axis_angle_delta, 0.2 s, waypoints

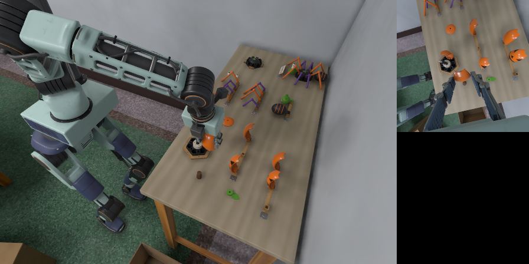R 559 63 993, 0 29 -96, 100 1 0, 48. Base. Camera 720 -367 1569, -27 59 -76, 90 43 1

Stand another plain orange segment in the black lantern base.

position: -2.5 1.0 -2.1; rotation: -0.02 0.03 1.00 13.0; gripper: 4.2
base: 0.0 0.0 0.0
